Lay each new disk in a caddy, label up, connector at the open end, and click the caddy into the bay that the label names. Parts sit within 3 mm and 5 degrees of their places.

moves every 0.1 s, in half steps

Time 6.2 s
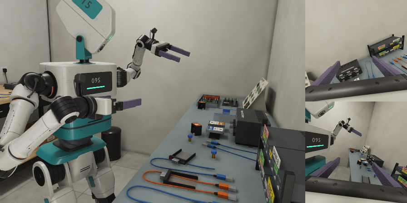C513 R477548460550507586587495450128e386591415 L545509564586529458451520415128e470539647

hold
R500506498496502501500 L500500500486496508500
R501514496489504506500 L500500500464488518500
R499522492482508511500 L500500500444480526500
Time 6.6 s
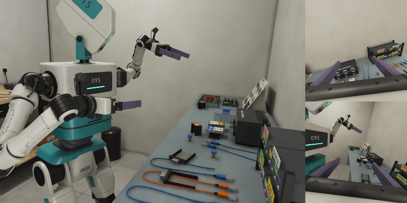C513 R477550460552514585586494449128e385589413 L545509564586529458456499410128e470538647

R498532487475510514500 L500500500429476534500
R499536484470512517500 L500500500422474539500
R499536484468512517500 L500500500419474540500
R499538482468512517500 L500500500419472540500
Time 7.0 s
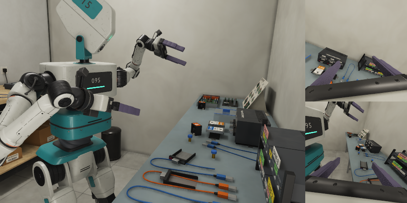C513 R477558456556538574582492443128e382582408 L545509564586529457483438424128e468538647

R499538482468514517500 L500500500420472538500e500500500
R497536481468514517500 L500500500420474538500
R497536481468512517500 L500500500420474538500
R497536481468512517500 L500500500428476536500
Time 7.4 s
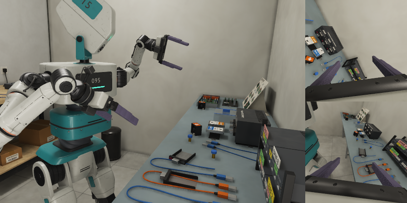C513 R476565452556559558577489437128e381574404 L545509564586529457515407467128e467537647

R495534481468512517500 L500500500440480530500
R495534481470512517500 L507508505459482523500
R495534481470514517500 L517522509480486519500
R496534479468514517500 L528538513490486519500
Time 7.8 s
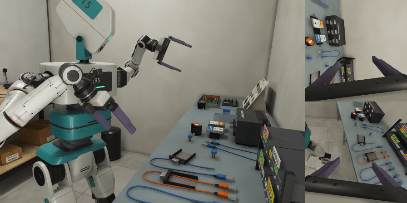C513 R475573448552577537572483433128e385567401 L547511565586531460535406501128e467536647

R496532479468512517500 L541552520492482523500
R494532479468512517500 L548562525491478527500
R494532479468512519500 L552566528489476526500
R493530480470512519500e538464495 L552566528487476526500
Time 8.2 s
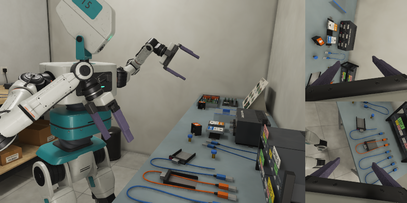C513 R474580443543590511568476431128e394562400 L557524570584545470551415515128e469532646

R493528480470512517500e532448494 L552566528485476524466
R493524482473510513500e523450494 L552568528485476524500
R494518487480508511500e521460498 L554568528485476524500e532496492
R498512491489506506500e514474499 L554570528485476524500e536500492
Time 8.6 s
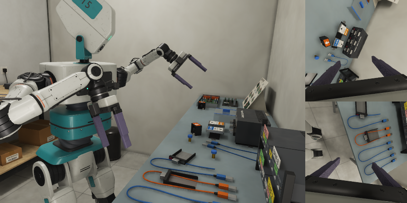C513 R472586439532594488566469431128e400552399 L571542577578560480562431537113e474530645

R501504496495502503500 L552570528486474522500e534498490
R500500500 L552570528484474521500e534502490
L552570528484476521500
L550570527484476521500
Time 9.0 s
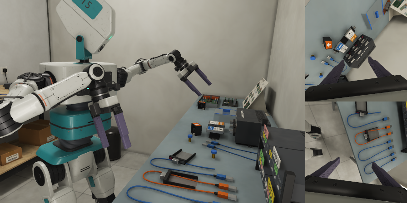C513 R473586439532594487566469431128e401551399 L582558583569571486564448557094e482530642

L550570527484474521500
L548570525484474521500
L548572525484476521500
L546572525485476524500
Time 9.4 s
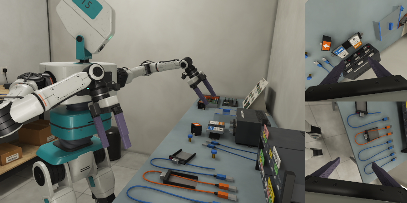C513 R473586439532594487566469431128e401551399 L593574589558581489558468575094e492533638

L545570522485474524500
L545572522486474522500
L541572522486474522500
L539570521486474522500
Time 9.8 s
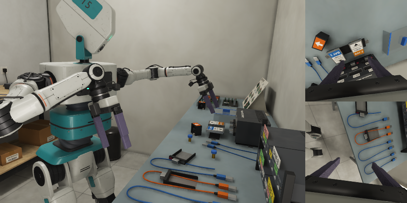C513 R473586439532594487566469431128e401551399 L603590594544589489546487588094e503538631

L539570521488476522500
L531562518490480521500
L522546512493484515500
L513524508497490508500
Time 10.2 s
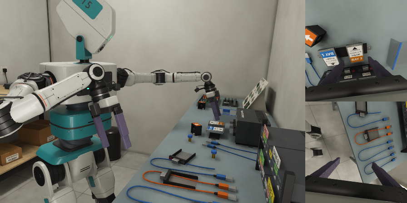C513 R473586439532594487566469431128e401551399 L609602597533594488534500594094e513545622

L505508505
L502500500500498500500
hold
hold
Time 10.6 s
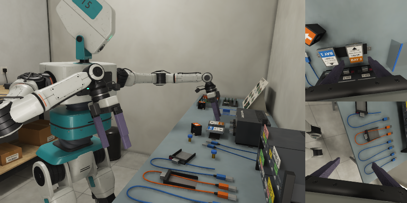C513 R473586439532594487566469431128e401551399 L609603597532594488533501594094e514546621

L500510502
L498528502502500500500
L496536501
L498530500
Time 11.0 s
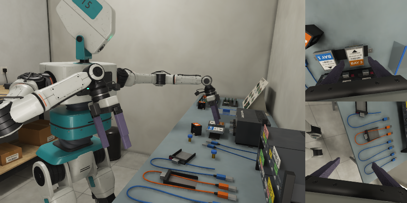C513 R473586439532594487566469431128e401551399 L609609597532594489533500594094e514547621

L500518502
L500506500
hold
L500500500500500500460
L500500500500500500460
L500500500500500500460
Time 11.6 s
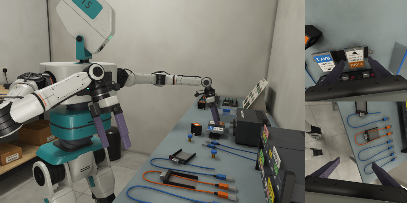C513 R473586439532594487566469431128e401551399 L609610597532594489533500594094e514547621

hold
hold
L500502500500500500460
L500502500500500500490
L500502500500500500490
L500502500500500500490
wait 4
